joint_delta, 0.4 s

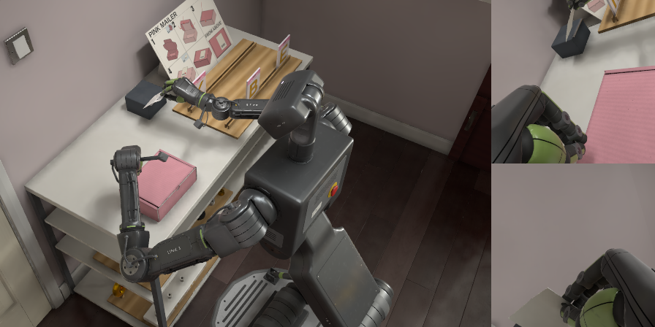R joints 41 40 -52 89 -46 -28 95, 677 -201 931, 85 10 -52, 51 15 85, 0, tips 15 40 123, 21 51 125, 4 51 125, -12 47 121, -28 49 110. L joints 46 34 -38 104 56 -74 2, 526 110 902, 7 -7 -100, -72 69 -10, 0, tips 14 -40 124, 22 -48 125, 4 -49 125, -13 -51 122, -27 -53 109. Torso joints 381. Base. Camera -375 861 2221, 36 -56 -75, -82 -58 4

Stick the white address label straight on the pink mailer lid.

R465469443649533333400500t501508497i499494498m500497499r500500501l500500500 L500500500499500501499500t500496499i500499500m500500500r500500500l500500500
